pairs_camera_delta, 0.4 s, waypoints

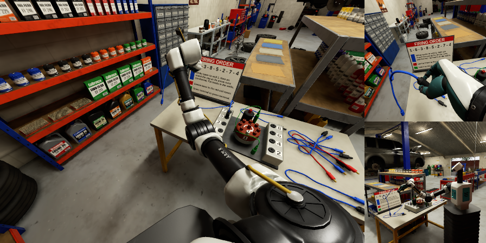R 17 -290 687, -46 14 88, 76 -45 47, 8, tips 16 30 124, 15 62 125, 7 46 62, -10 43 56, -22 42 50. Base. Head -30 42. Camera 651, 1 -72 -69

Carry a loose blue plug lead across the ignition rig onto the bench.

position x=+10 y=+94 z=+31 rotation rx=+2.5 ry=+7.5 rz=+10.1 grip=-8 thumb thumb_x=+7 thumb_y=+43 thumb_z=-22 index index_x=+9 index_y=-40 index_z=-24 middle middle_x=+0 middle_y=+0 middle_z=+0 ring ring_x=+0 ring_y=+1 ring_z=+0 little little_x=+0 little_y=+0 little_z=+0 | base forward=+0 left=+0 turn_left=+0.0
